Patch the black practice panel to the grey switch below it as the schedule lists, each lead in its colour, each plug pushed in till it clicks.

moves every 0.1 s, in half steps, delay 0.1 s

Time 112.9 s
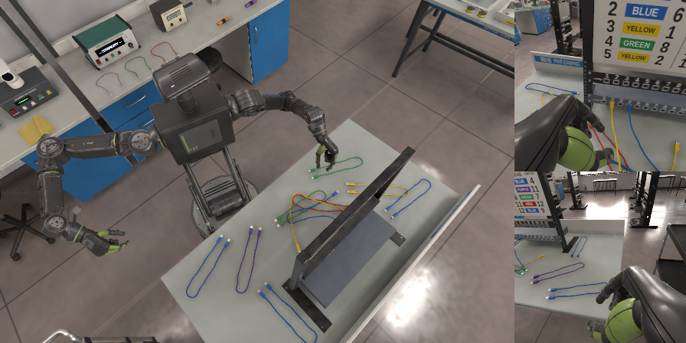C560 R360759329552577537559500419014t515526624i515567625m507543574r490540566l479539560e297715400 L556770409470576443411500546014t515473625i515433626m506456574r490460566l478461559e521775507

L496482516502536500500
L496482516502536500500
L494482515500538500500
L494482515500538500500
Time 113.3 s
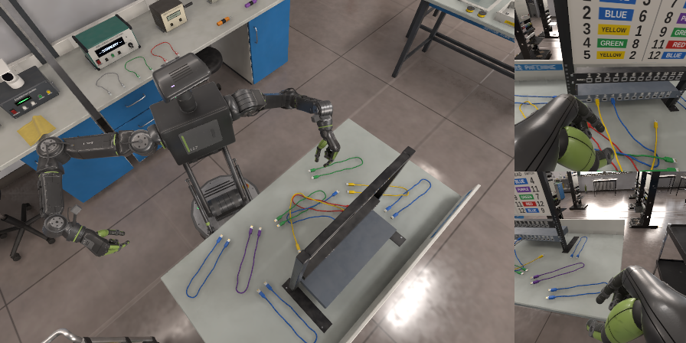C560 R360759329552577537559500419014t515526624i515567625m507543574r490540566l479539560e297715400 L554766412456577453427500568014t515473625i515433626m506456574r490460566l478461559e524771507

L494484515500536502500
L494482515500536502500
L494482515500538500500
L494482515500538500500
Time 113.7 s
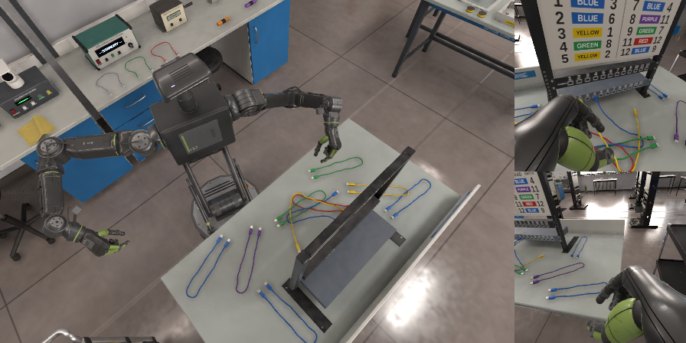C560 R360759329552577537559500419014t515526624i515567625m507543574r490540566l479539560e297715400 L552762416445576467449500586014t515473625i515433626m506456574r490460566l478461559e529767504

L494482513500534500500
L492484513502532500500
L495488509502524500500e519472497
L497492506500516500500
